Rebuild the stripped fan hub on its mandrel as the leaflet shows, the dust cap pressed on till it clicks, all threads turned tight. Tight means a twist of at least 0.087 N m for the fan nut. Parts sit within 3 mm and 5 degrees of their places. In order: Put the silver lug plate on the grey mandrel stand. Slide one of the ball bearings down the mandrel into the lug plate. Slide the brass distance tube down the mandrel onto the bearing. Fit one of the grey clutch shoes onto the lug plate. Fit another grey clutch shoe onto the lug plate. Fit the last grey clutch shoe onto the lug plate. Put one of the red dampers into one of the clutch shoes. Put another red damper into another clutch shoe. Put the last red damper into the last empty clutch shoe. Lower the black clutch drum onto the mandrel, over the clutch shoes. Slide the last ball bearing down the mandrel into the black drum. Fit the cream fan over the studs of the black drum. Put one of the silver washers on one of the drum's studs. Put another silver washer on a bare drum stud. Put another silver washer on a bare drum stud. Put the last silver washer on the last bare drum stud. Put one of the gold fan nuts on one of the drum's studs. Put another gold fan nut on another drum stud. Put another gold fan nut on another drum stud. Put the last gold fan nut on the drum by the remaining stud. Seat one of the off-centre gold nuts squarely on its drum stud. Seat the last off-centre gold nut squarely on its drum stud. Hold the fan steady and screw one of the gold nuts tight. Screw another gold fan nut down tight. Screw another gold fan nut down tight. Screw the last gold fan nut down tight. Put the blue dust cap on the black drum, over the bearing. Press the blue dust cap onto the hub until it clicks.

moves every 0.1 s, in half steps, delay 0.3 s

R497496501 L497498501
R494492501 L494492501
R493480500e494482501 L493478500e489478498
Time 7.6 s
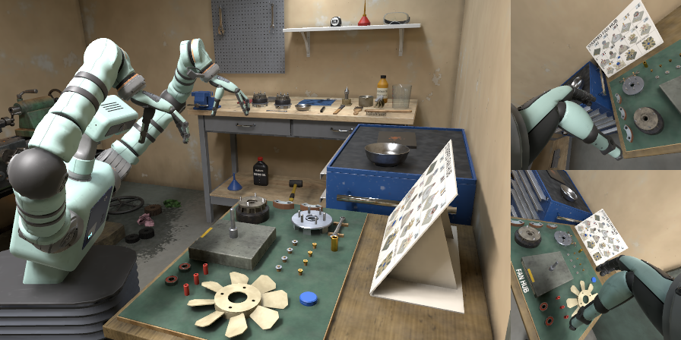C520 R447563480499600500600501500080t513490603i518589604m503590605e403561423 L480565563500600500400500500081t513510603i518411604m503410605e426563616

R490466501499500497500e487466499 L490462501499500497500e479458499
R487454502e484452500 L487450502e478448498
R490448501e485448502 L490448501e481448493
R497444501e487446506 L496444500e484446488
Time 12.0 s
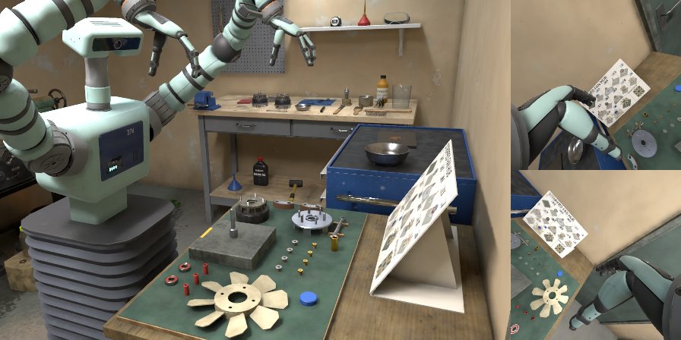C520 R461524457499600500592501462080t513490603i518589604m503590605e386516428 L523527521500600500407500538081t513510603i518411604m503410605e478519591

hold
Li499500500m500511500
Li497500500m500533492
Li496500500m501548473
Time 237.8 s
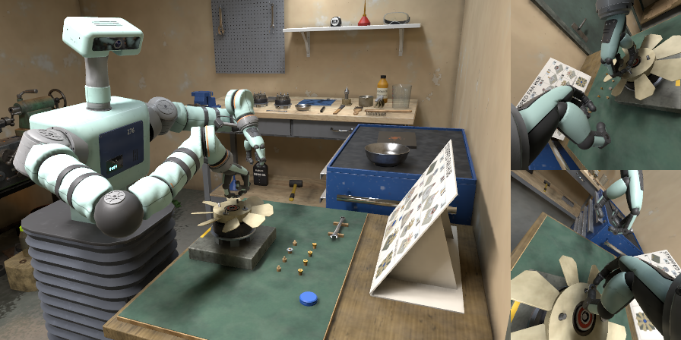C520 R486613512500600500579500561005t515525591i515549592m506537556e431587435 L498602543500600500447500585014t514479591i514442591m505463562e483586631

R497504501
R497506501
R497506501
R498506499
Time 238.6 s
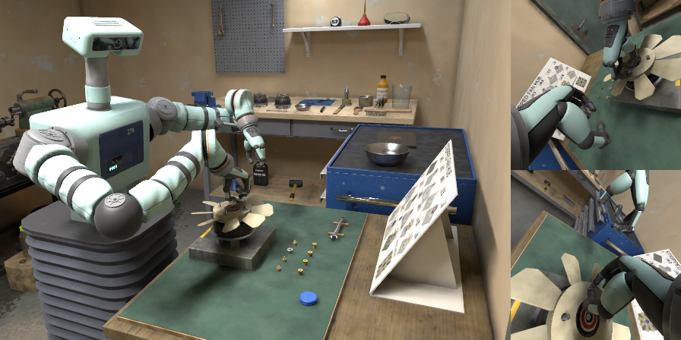C520 R486616512500600500579500561005t515525591i515549592m506537556e431589436 L498602543500600500447500585014t514479591i514442591m505463562e483586631

hold
R496498500
hold
hold
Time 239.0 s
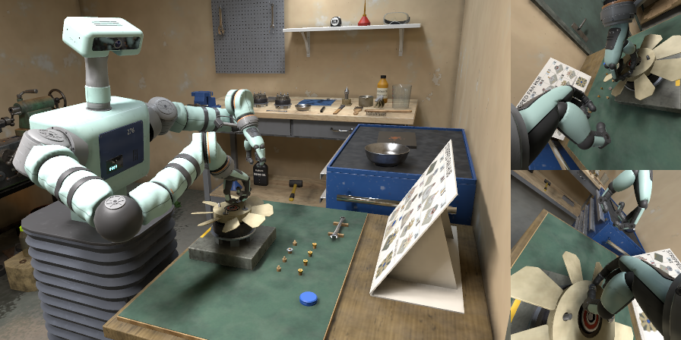C520 R486617512500600500579500561005t515525591i515549592m506537556e431590436 L498602543500600500447500585014t514479591i514442591m505463562e483586631

R498496499
Rt500503499i500498499m500500501
Rt500501500i500499500m500500501
Rt500499500i500501500m500500499
Rt500498500m500500499
Rt500497500i500503500
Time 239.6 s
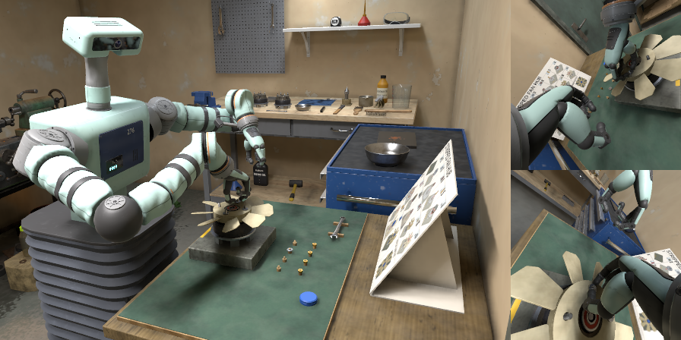C520 R486617512500600500579500561005t515525591i515549592m506537557e430590436 L498602543500600500447500585014t514479591i514442591m505463562e483586631

Rt499494500i499508500m500500503
Rt500496500m500500504
Rt500498500m500500505
hold
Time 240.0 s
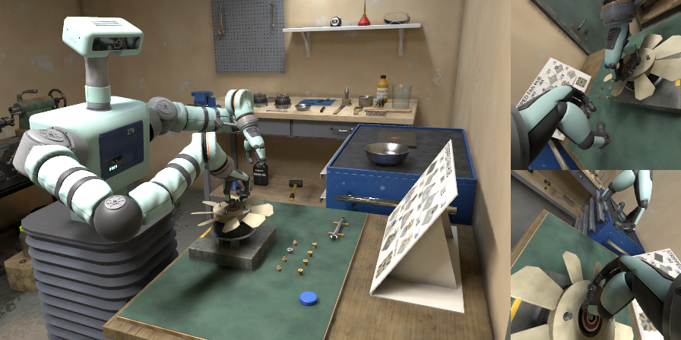C520 R486617512500600500579500561008t515523591i515551592m506537556e430590436 L498602543500600500447500585014t514479591i514442591m505463562e483586631

hold
R497494501m500500501 L499498497
R497480501 L505502484500508500500
R496462495498502499500e506482499 L510508469500518500500
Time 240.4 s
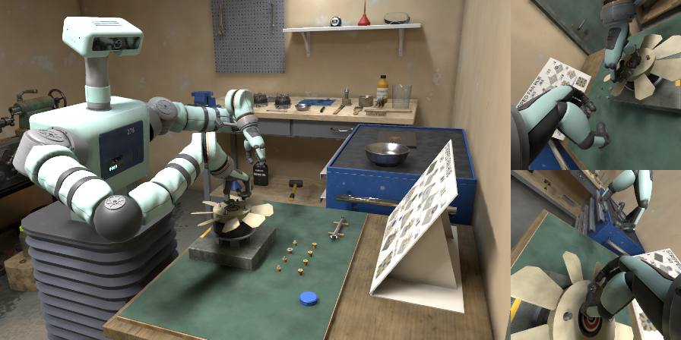C520 R486617512500600500579500561014t514520591i514557592m506536561e430590436 L498602543500600500447500585014t514479591i514442591m505463562e483586631

R490448478498506499500 L517512454500526500500
R480440460500510500500 L521516443500530500500
R469452436502516501500 L522518438499534497500
R461470418500522500500 L522518438499534497500
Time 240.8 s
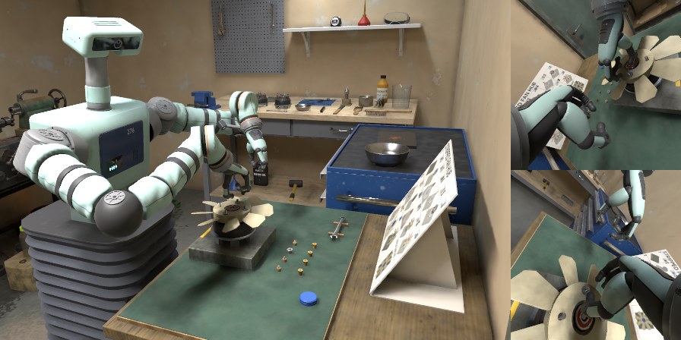C520 R485612511500600499580500560014t514521591i514558592m506536562e431588435 L500604538499600500455500589014t514479591i514442591m505463562e484588628

R459478409500524500500 L522518438498534499500e512532427
R458480408499522502500 L522518438498534499500
R458480411499522502500 L523518439498534499500
R460480412499524502500 L522518441498534499500
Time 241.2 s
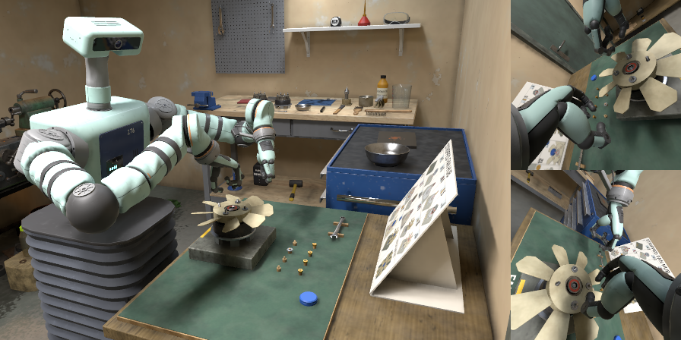C520 R479603496501600500587499549014t514520591i514558592m506536562e423580425 L506608525499600500479500598014t514479591i514442591m505463562e488594614

R460480412499524502500e415480462 L524520442499534497500
R461486415499522502500 L525524440499534497500
R470504437499516502500 L524536442498534499500
R481520462499510502500 L523550444498534499500
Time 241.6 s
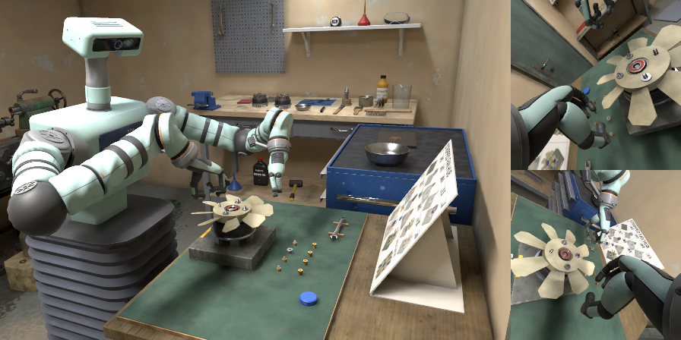C520 R471599476501600500595499532014t514520591i514558592m506536562e405574413 L511613511499600500506500600014t514479591i514442591m505463562e490598598

R492518483 L519568453499528497500
R498508496500502500500 L514580466499520497500
L508572484499510497500
L501554498
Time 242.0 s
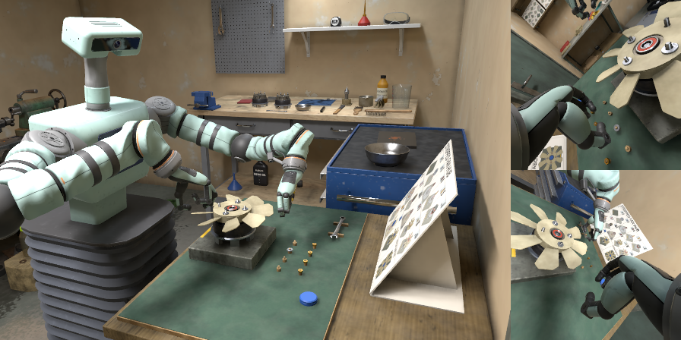C520 R465601464500600500598500522014t514520591i514558592m506536562e390572409 L517623498499600500531500595014t514479591i514442591m505463562e489598580

L498530503
L498510503
L499500502500500500500
L499498502
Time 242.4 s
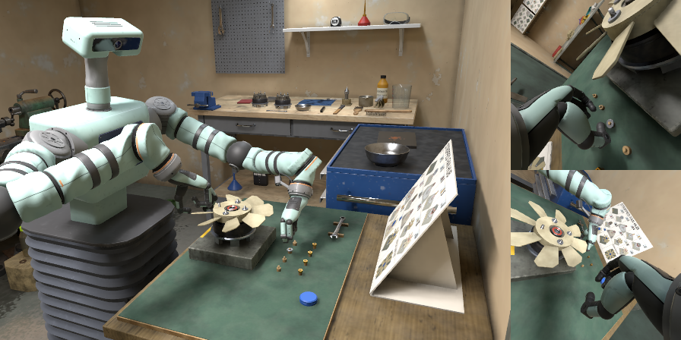C520 R465602463500600500598500521014t514520591i514558592m506536562e389573408 L519638494499600500538500593014t514479591i514442591m505463562e485601571

hold
hold
hold
hold
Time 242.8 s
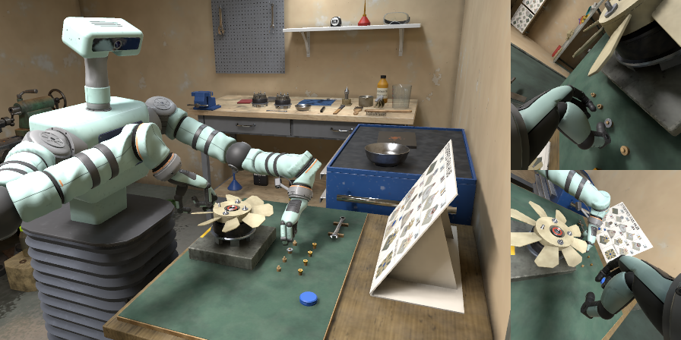C520 R465602463500600500598500521014t514520591i514558592m506536562e389573408 L519639494499600500538500592014t514479591i514442591m505463562e485602571

R500498504 L500496504
R500498507
hold
L498496503
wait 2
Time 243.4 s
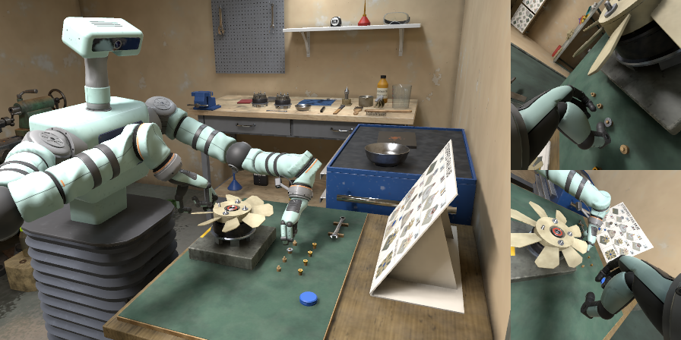C520 R465602464500600500598500522014t514520591i514558592m506536562e390573409 L519639494499600500538500593014t514479591i514442591m505463562e485602571

L498516503
L499534502
L499532502
R499496502 L497518501
L497508501
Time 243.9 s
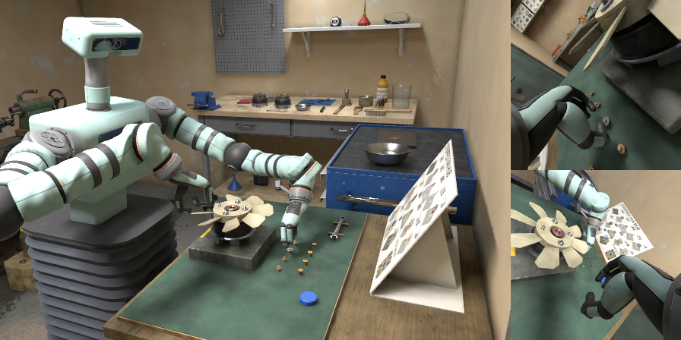C520 R465602464500600500598500521014t514520591i514558592m506536562e390573409 L519642494499600500538500593014t514479591i514442591m505463562e485603571

L498502503
hold
hold
hold
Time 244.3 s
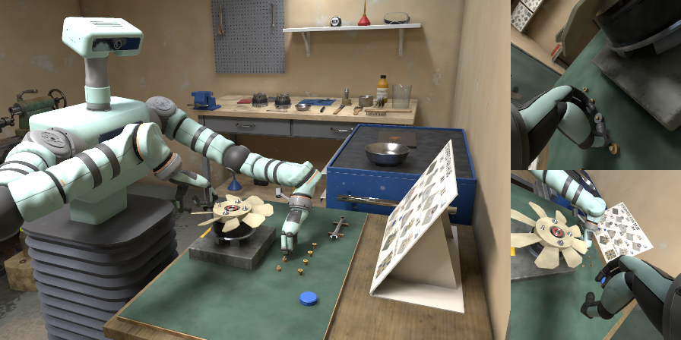C520 R465602464500600500598500521014t514520591i514558592m506536562e390573409 L519646494499600500538500593014t514479591i514442591m505463562e484604570

Lt501495500i501505500
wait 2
Li500505500
Lt500499500
Lt500498500i500505500
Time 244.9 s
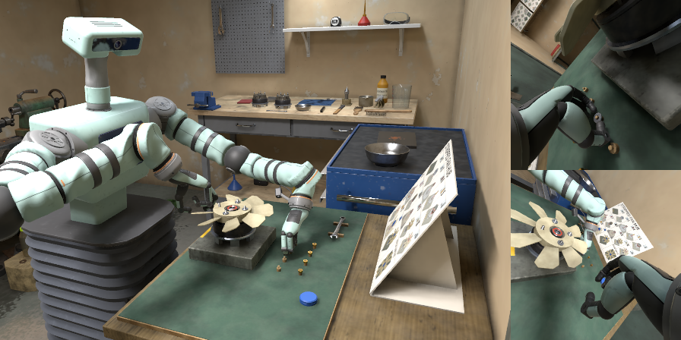C520 R465602464500600500598500521014t514520591i514558592m506536562e390573409 L519646494499600500538500593010t514476591i515445591m505463562e483604570

Lt500502500i500501500
Lt500499499i500502499m500500499
Lt500498498i501503498m500500497
Lt500496498
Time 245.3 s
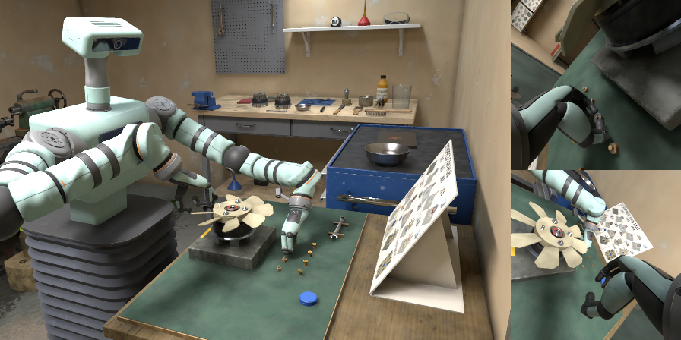C520 R465602464500600500598500521014t514520591i514558592m506536562e390573409 L519646494499600500538500593005t515474591i515450592m505463562e483604570

Li500503499m500500497
Lm500500497
Li500504499
Lm500500497
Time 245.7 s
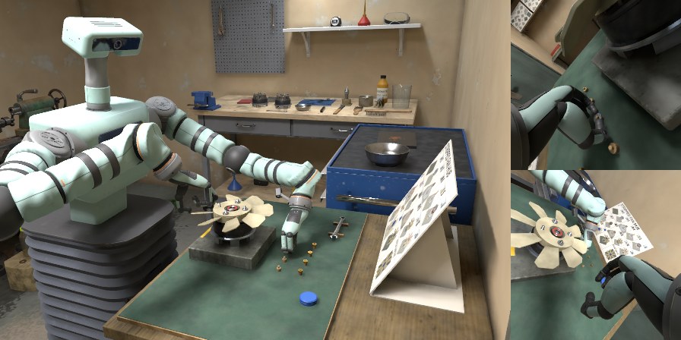C520 R465602464500600500598500521014t514520591i514558592m506536562e390573409 L519646494499600500538500593005t515474590i516450591m505463560e483604570

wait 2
Lm500500498
L498496503
L498492503
L499486502
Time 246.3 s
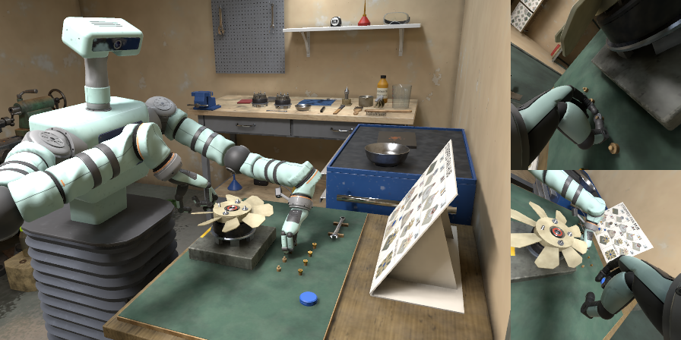C520 R465602464500600500598500521014t514520591i514558592m506536562e390573409 L519646494499600500538500593005t515474590i515450592m505463556e483604570

L499474502
L498462503
L496448502
L496436502
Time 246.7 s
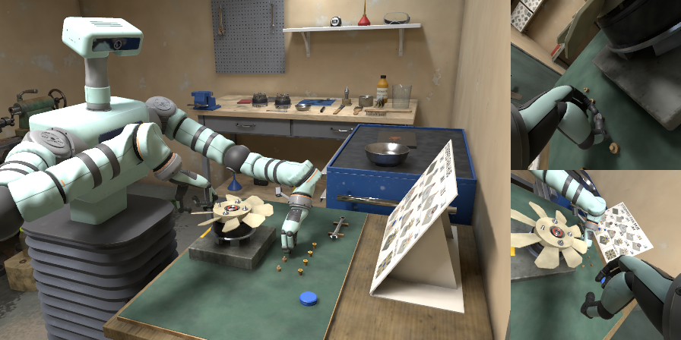C520 R465602464500600500598500521014t514520591i514558592m506536562e390573409 L519645494499600500538500593005t515474590i515451592m505463554e484604570

L498430503
L493430503
L487434506500496500500
L479436508500494500500
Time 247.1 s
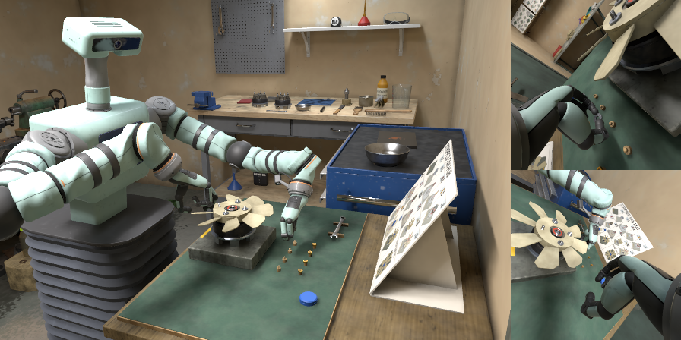C520 R465602464500600500598500522014t514520591i514558592m506536562e390573409 L519635494500600500538500593005t515474590i515451592m505463554e486600572

L466442510500490500500
L456450515500486500500
L447462517499484502500
L442472518499482502500
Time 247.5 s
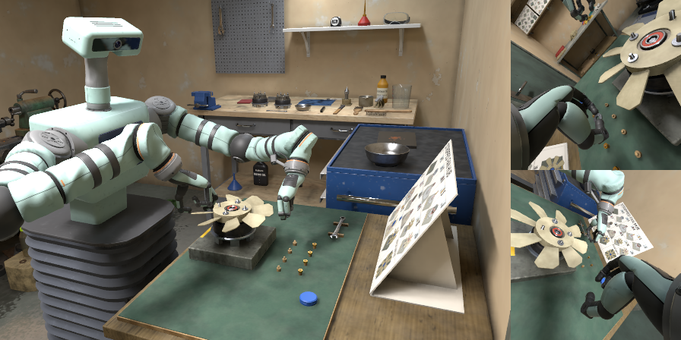C520 R465602464500600500598500522014t514520591i514558592m506536562e390573409 L516620495500600500535500593005t515474590i515451592m505463554e489595575

L437482518499480502500
L436488520499480502500e497514531
L435488519499480502500e498512527
L435490519501480503500e500504523
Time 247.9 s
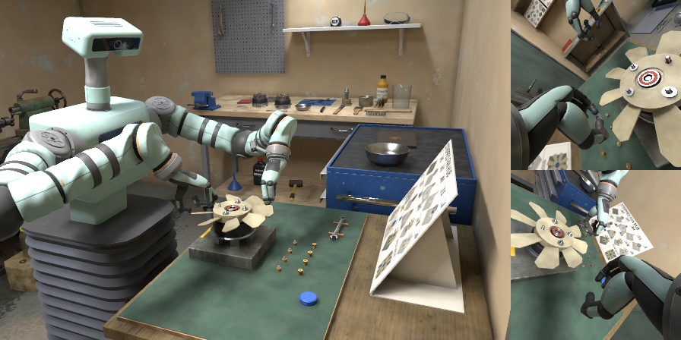C520 R465602464500600500598500522014t514520591i514558592m506536562e390573409 L505612498501600500524500597005t515474590i515451592m505463554e490596583

L435490519502480501500e502498520
L436490520502478501500e502494515
L436492520501478503500
L437496518499482502500t501497500i501504498
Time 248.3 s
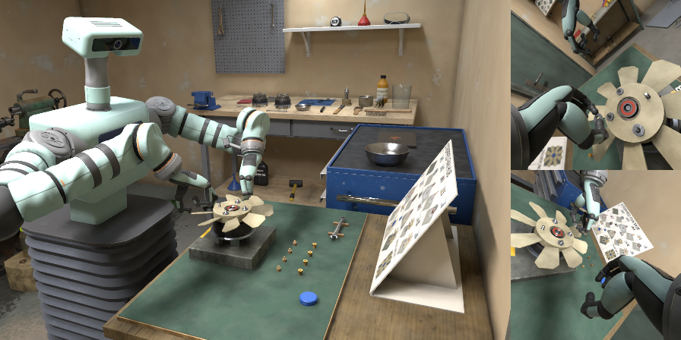C520 R465602464500600500598500522014t514520591i514558592m506536562e390573409 L491610502501600500508500600005t515474590i515451592m505463554e490598590

L452514513500486500500
L471528508500490500500
L485522505
L495508504
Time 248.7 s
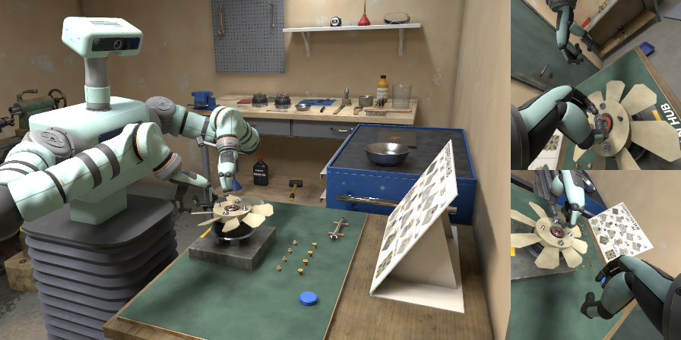C520 R465602464500600500598500522014t514520591i514558592m506536562e390573409 L477609505501600500491500600005t515474590i515451592m505463554e491596593

hold
L499498502
hold
hold
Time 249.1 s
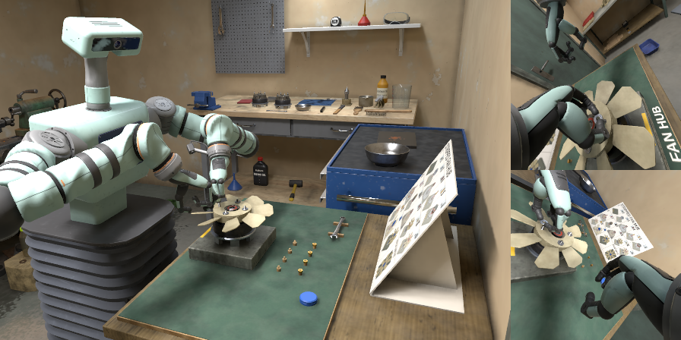C520 R465602464500600500598500521014t514520591i514558592m506536562e390573409 L473613506501600500487500599005t515475591i516452591m505463554e490599594

L500500500502500501500
L502504501
L501506503
L499506502
L499506502
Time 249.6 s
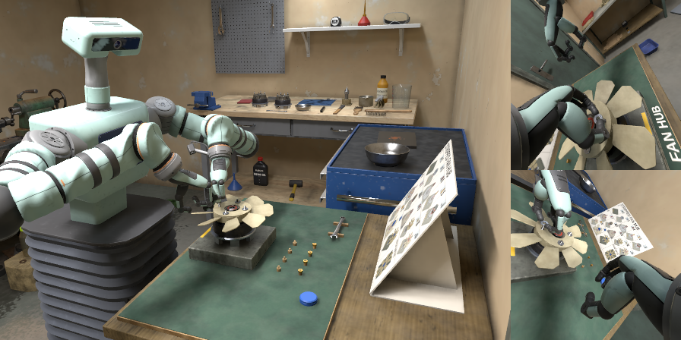C520 R465602464500600500598500521014t514520591i514558592m506536562e390573409 L473614506500600501487499599005t515475591i516452591m505463554e490599594

L499506502t501496498i500502499
L499506502
L499506502t501494498i500502500
hold
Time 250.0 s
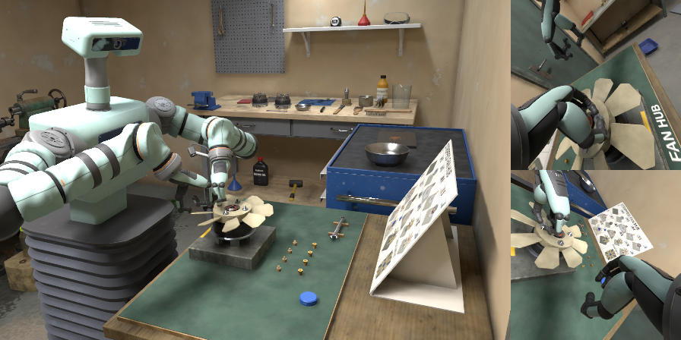C520 R465602464500600500598500521014t514520591i514558592m506536562e390573409 L473616506500600501487499599005t515474591i516452591m505463554e489600594

L498500503t500496498i500502500m500500501
Lt500497498m500500502
hold
Lm500500502
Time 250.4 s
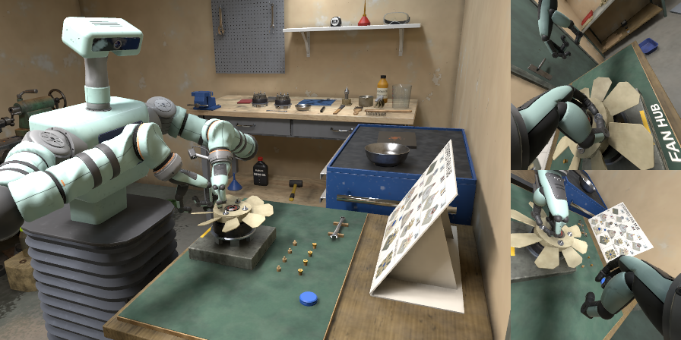C520 R465602464500600500598500521014t514520591i514558592m506536562e390573409 L473617506500600501487499599004t516474591i515451591m505463554e489601595

hold
Li500502499
Lt500499500i500501500m500500499
Lt500501500i500499500m500500499
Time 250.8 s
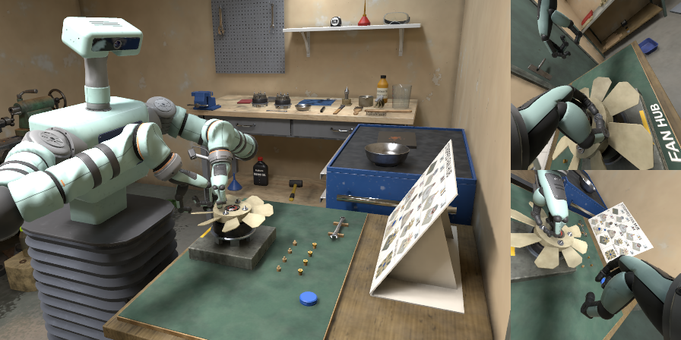C520 R465602464500600500598500521014t514520591i514558592m506536562e390573409 L473617506500600501487499599005t515474591i515451592m505463556e489601595

Lt500502500
Lt500503500i500498500
Lt500503500i500497500
Lt499505500i499493500m500500501
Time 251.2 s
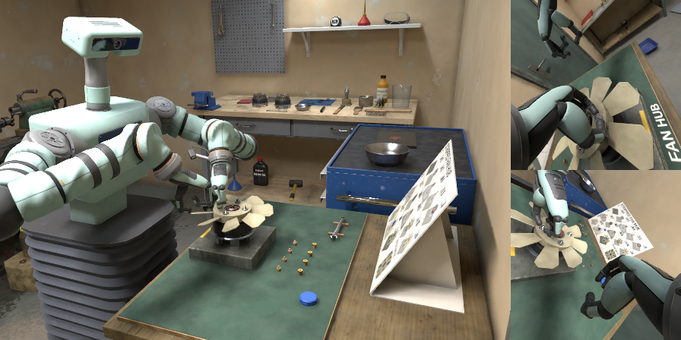C520 R465602464500600500598500521014t514520591i514558592m506536562e390573409 L473617506500600501487499599005t515475591i515450592m505463556e489601595

Lt499503500i499493500m500500504
Lm500500505
Lm500500505
L499494502
